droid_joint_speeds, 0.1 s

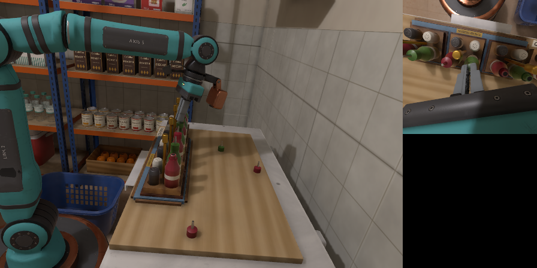R joints -17 -5 98 -2 102 -8, 530 134 186, -24 -11 -97, -42 91 0, 5. Camera 603 -657 472, 0 92 -39, 99 4 9

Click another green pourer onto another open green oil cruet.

[0.00, 0.00, 0.04, 0.00, -0.04, 0.00, 1.00]
